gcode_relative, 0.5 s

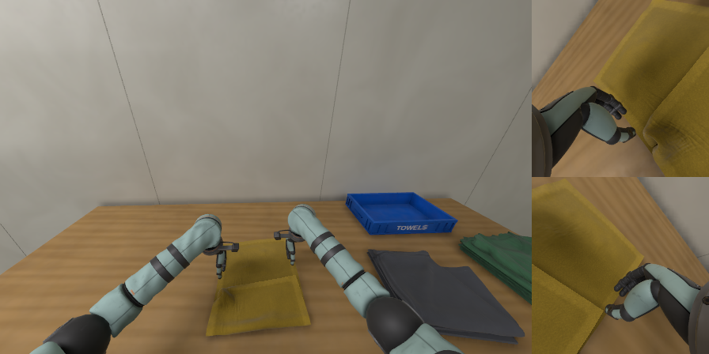R 609 -89 67, -38 0 -93, 92 6 -38, 26, tips 13 20 104, 18 59 105, 3 59 105. L 558 152 67, -38 -3 -93, -92 -6 38, 26, tips 13 -20 104, 18 -59 105, 4 -59 105. Base. Head 0 18. Camera 155 1 607, 91 0 -42, 0 -100 0

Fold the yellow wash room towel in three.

T1 G91 G1 X44.8 Y-1.6 Z37.7 A-0.6 B-12.4 C0.5 S25.9
T2 G91 G1 X52.7 Y13.2 Z37.4 A0.6 B-12.1 C-0.1 S25.8
